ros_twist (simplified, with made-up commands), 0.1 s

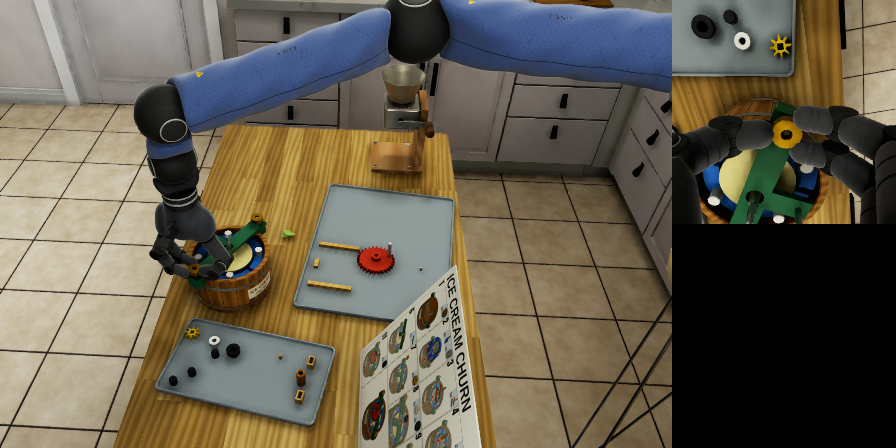R 992 -78 116, 0 1 -100, 100 -9 0, 14, tips 0 -20 158, 15 16 160, -15 16 160. Base. Camera 581 627 947, 14 -73 -67, -98 -20 1

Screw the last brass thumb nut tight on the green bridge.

twist: {linear: {x: -0.001, y: 0.007, z: -0.003}, angular: {x: -0.02, y: -0.03, z: 0.09}}
gripper: {position: 0.000}
thumb: {thumb_x: 0.000, thumb_y: -0.022, thumb_z: 0.011}
index: {index_x: 0.000, index_y: 0.028, index_z: 0.011}
middle: {middle_x: 0.000, middle_y: 0.010, middle_z: 0.005}
cmd_vel: {linear: {x: 0.000, y: 0.000}, angular: {z: 0.00}}
